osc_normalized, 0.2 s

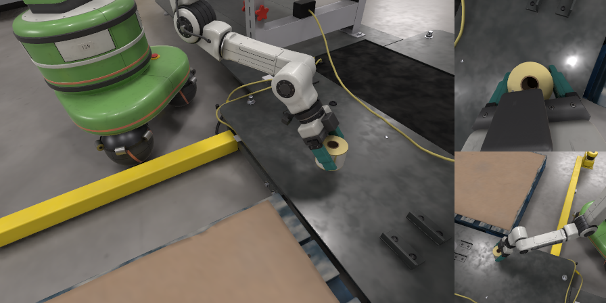R 817 -191 75, 58 -15 -80, -26 -97 0, 75. Camera 773 -711 583, -32 64 -70, 93 35 -11

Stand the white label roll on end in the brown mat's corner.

[-0.012, -0.028, 0.059, 0.000, 0.000, 0.000, -0.19]
